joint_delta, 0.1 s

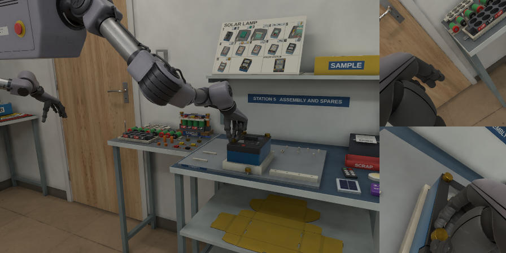R joints -16 49 99 32 -46 26, 420 -531 129, -1 1 -100, 98 -20 -1, 14, tips 15 34 124, 22 63 125, 5 63 125, -11 40 59, -27 38 54. L joints -53 51 136 0 -46 51, 275 360 178, 0 0 -100, -100 0 0, 96, tips 15 12 123, 26 -105 124, 5 -106 125, -16 -106 122, -40 -102 103. Torso joints 569. Base. Camera -634 -919 451, 85 47 -23, 48 -88 -3

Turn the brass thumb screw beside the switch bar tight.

R552395502265342770486t502513496i499493498m500491497r500500499l500500499 L502497500502499496500t500500500 B500500500
